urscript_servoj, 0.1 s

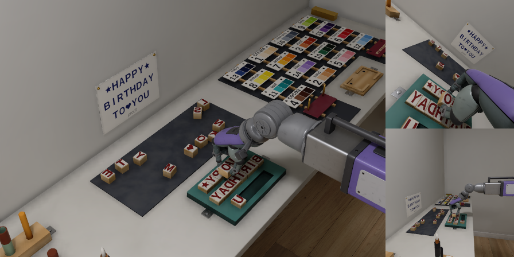R joints -4 89 74 0 -51 -1, 714 67 871, 1 0 -100, 100 9 1, 8, tips 15 27 122, 16 67 123, 7 32 71, -8 28 65, -16 31 56. Torso joints 584. Base. Camera 84 722 1743, 58 -51 -64, -67 -74 -2
servoj([-0.0761, 1.5487, 0.074, 0.0084, -0.8968, -0.0192])
rq_move(234)
set_thumb([0.015, 0.027, 0.122])
set_index([0.016, 0.067, 0.123])
set_middle([0.007, 0.032, 0.071])
set_ring([-0.008, 0.028, 0.065])
set_little([-0.016, 0.031, 0.056])
set_torso([0.584])
set_base([0.000, 0.000, 0.0000])

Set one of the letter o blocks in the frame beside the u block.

servoj([-0.0757, 1.5401, 0.026, 0.0454, -0.8969, -0.0647])
rq_move(255)
set_thumb([0.016, 0.040, 0.118])
set_index([0.017, 0.054, 0.120])
set_middle([0.007, 0.033, 0.070])
set_ring([-0.008, 0.028, 0.063])
set_little([-0.016, 0.030, 0.058])
